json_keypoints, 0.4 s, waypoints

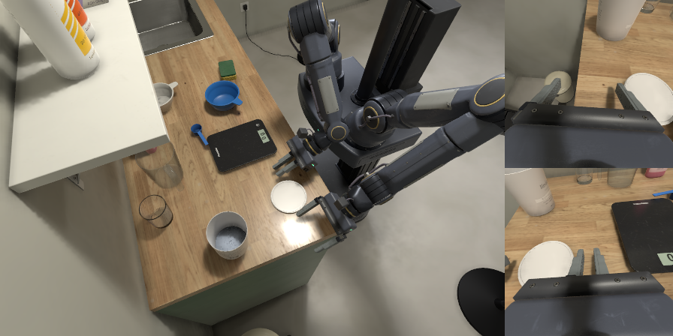R 406 179 30, 85 -1 -53, 0 -100 1, 18. L 407 404 31, 80 0 -60, 0 -100 0, 106. Camera 615 618 851, -14 -50 -85, -93 36 -6
{"right": {"points": [303.6, 179.3, 93.6, 405.6, 197.6, 30.1, 405.5, 159.5, 30.4]}, "left": {"points": [310.5, 404.2, 102.8, 406.5, 341.0, 31.0, 406.6, 467.0, 30.8]}}

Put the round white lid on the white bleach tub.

{"right": {"points": [302.9, 195.7, 81.7, 404.9, 214.1, 18.3, 404.8, 176.0, 18.6]}, "left": {"points": [311.1, 386.6, 91.5, 407.0, 323.4, 19.6, 407.1, 449.4, 19.4]}}
